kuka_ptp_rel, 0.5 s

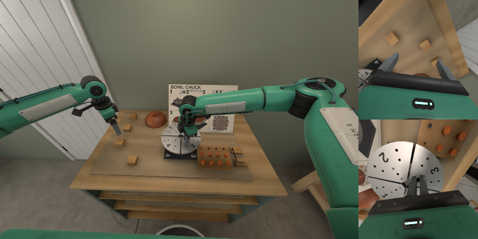R joints 99 20 -107 102 -85 74 145, 539 -19 113, 1 1 -100, -91 -42 -1, 8. L joints 90 62 -85 109 91 -95 2, 546 342 186, -1 0 -100, 70 71 0, 104. Torso joints 655. Base. Camera 140 5 603, 75 3 -66, 3 -100 0

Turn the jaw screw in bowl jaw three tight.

R: PTP_REL {A1 0.15, A2 -0.14, A3 -0.26, A4 -0.04, A5 0.08, A6 -0.14, A7 17.81}
R: GRIP(23.4)
L: PTP_REL {A1 -0.02, A2 -0.03, A3 -0.01, A4 -0.08, A5 -0.01, A6 0.01, A7 -0.05}
